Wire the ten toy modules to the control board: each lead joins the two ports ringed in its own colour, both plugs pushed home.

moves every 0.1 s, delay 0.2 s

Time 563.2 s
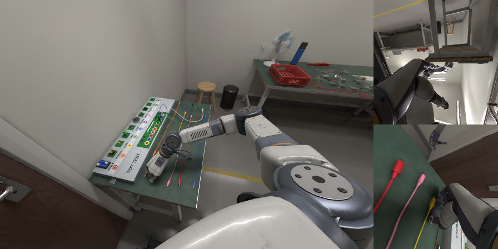C545 R457661320462591518459500409010t517529606i517565608m507544574r490540566l478539559e558588338 L430680204484430569437453438096t515512623i521394624m504394625r487393622l472396602e451624151 E470544

R520497497
R507488498500499500500
R489478500500498500500
R470474502500496500500e474491509
R460478502500495500500e462494510
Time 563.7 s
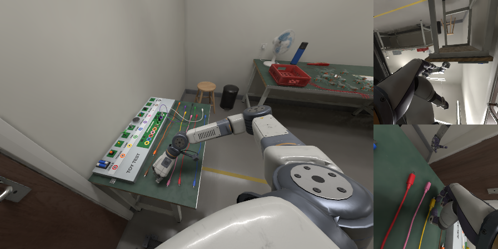C545 R463659318462591517459500409010t517529606i517565608m507544574r490540566l478539559e565587337 L430680204484430569437453438096t515512623i521394624m504394625r487393622l472396602e451624151 E470544

R457483502500494500500e457497508
R460486502500494500500e460500505
R468490502500495500500e467500502
R476494501500497500500
R486499501
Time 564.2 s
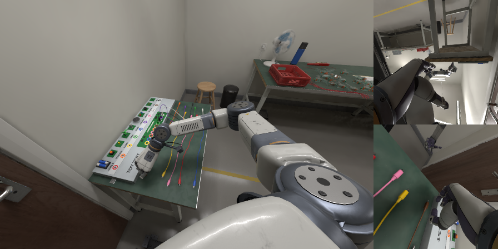C545 R444649320460591514468500405010t517529606i517565608m507544574r490540566l478539559e546584341 L430680204484430569437453438096t515512623i521394624m504394625r487393622l472396602e451624151 E470544

R493501500
hold
hold
R500500500
hold
hold
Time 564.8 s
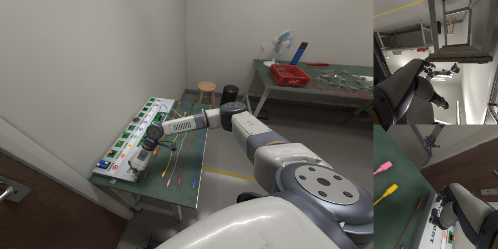C545 R440649320460591513469500405010t517529606i517565608m507544574r490540566l478539559e543585341 L430680204484430569437453438096t515512623i521394624m504394625r487393622l472396602e451625152 E470544

R500508500500499500500
R500518500500498501500
R500528500500498501500
R500531500500498501500
R500525500
R501514500
R503505499e500499501
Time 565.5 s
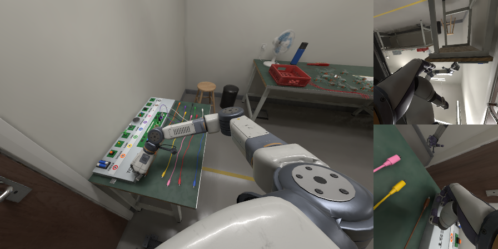C545 R440658320459590512471500404010t517529606i517565608m507544574r490540566l478539559e541591339 L430680204484430570437453438096t515512623i521394624m504394625r487393622l472396602e451625151 E470544

R506501498
R511500497
R516500496
R520501494
R521498494499501499500
